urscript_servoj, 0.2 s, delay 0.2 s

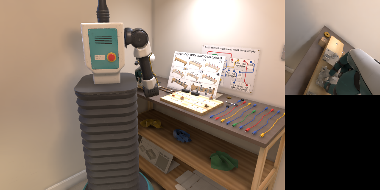R joints 6 13 124 31 -91 -18, 429 -211 75, 2 3 -100, 85 53 3, 7, tips 15 31 124, 15 63 125, 6 44 74, -10 40 66, -21 39 59. Torso joints 394. Base. Camera -1090 -97 510, 93 -9 -35, -10 -100 -2
servoj([0.0962, 0.2274, 2.1641, 0.5378, -1.5925, -0.3055])
rq_move(235)
set_thumb([0.015, 0.031, 0.124])
set_index([0.015, 0.063, 0.125])
set_middle([0.006, 0.044, 0.074])
set_ring([-0.010, 0.040, 0.066])
set_little([-0.021, 0.039, 0.059])
set_torso([0.394])
set_base([0.000, 0.000, 0.0000])

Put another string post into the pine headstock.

servoj([0.3314, 0.2797, 1.9758, 0.6146, -1.6476, -0.3192])
rq_move(232)
set_thumb([0.015, 0.030, 0.124])
set_base([0.000, 0.000, -0.0005])
